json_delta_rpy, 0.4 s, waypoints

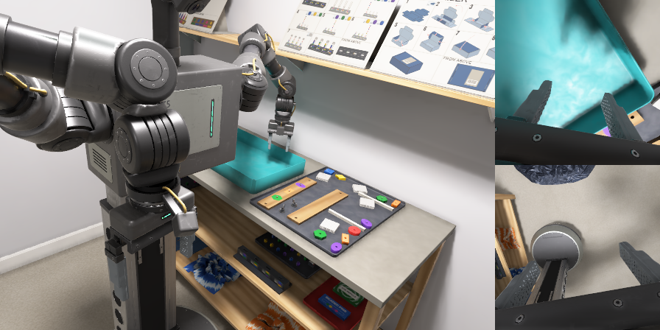R 422 -260 349, 0 0 -100, 13 -99 0, 110. L -118 692 114, 0 0 -100, 81 59 0, 69. Base. Camera 783 -470 733, -61 66 -44, 70 71 9

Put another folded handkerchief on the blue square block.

{"right": {"position": {"x": -1.7, "y": -0.4, "z": 0.7}, "rotation": {"roll": 0.0, "pitch": -0.1, "yaw": 0.0}}, "left": {"position": {"x": 49.3, "y": -12.9, "z": 33.5}, "rotation": {"roll": 0.0, "pitch": -0.1, "yaw": 0.0}}, "base": {"forward": -0.1, "left": 0.0, "turn_left": 0.0}}
